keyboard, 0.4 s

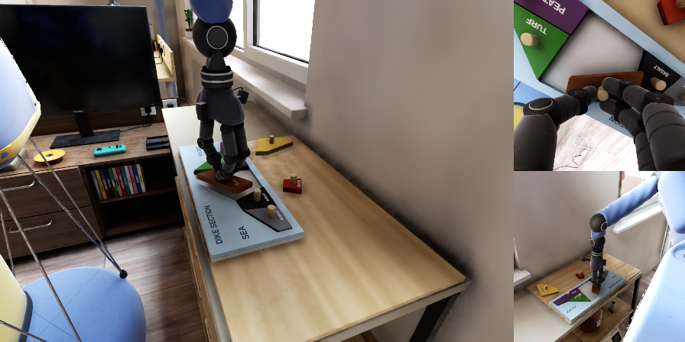R -73 306 543, 0 100 0, 76 0 -65, 3, tips 0 -13 177, 15 13 178, -15 11 178. Camera 388, 1 50 86, 100 -1 0

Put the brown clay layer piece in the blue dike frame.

> a1 f2 w1 x3
